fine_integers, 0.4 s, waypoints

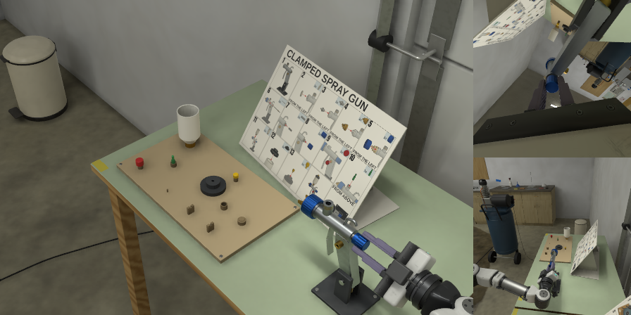R 984 168 167, 27 96 0, -71 20 -67, 23. Base. Camera 228 -56 1030, 63 43 -65, 56 -83 -1
98396,16814,16725,-13464,8386,4405,2287,0,0,0

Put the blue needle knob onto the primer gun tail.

98479,17256,16729,-13486,8380,4426,1362,-21,3,2
